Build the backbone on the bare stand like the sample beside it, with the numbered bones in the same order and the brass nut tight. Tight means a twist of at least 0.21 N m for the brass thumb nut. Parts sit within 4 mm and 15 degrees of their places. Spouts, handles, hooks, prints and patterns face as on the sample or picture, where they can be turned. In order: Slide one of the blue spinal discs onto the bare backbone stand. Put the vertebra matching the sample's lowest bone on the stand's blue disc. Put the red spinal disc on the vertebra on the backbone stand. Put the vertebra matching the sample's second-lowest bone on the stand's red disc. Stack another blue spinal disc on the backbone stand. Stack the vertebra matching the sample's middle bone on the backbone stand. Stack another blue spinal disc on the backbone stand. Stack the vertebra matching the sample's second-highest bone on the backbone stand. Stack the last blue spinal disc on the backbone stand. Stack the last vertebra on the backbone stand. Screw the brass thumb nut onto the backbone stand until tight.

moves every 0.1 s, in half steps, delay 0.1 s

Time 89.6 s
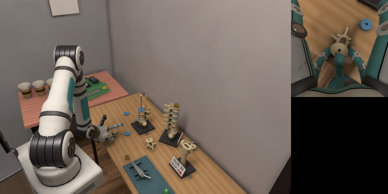C534 R439729488531572562527556422092t500387634i603467636m518523652r512483593l473490652e420582445

Rm491494499l509508498
Rm490494498
R502498499
R502490499
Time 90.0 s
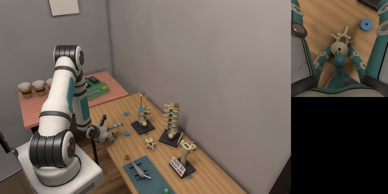C534 R439729488531572562527556422092t500387634i603467636m518522654r512483593l474490654e420582445

R502476499
R507448499497502500500
R518424501497504500500
R534412504496506501500
